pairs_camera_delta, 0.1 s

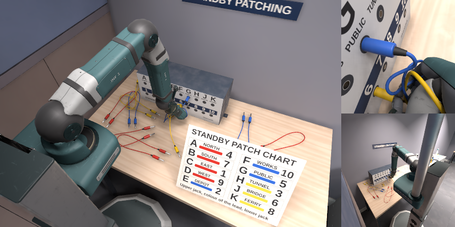R 36 -17 1215, -14 -13 98, 73 65 19, 0, tips 17 37 104, 19 56 105, 7 45 65. Base. Camera 963, -5 -65 -76

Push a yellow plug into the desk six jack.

position x=+8 y=-13 z=+9 rotation rx=+0.3 ry=+0.2 rz=-0.7 thumb thumb_x=+2 thumb_y=+10 thumb_z=-5 index index_x=+2 index_y=-9 index_z=-4 middle middle_x=+0 middle_y=+0 middle_z=+0 | base forward=+0 left=+0 turn_left=+0.0
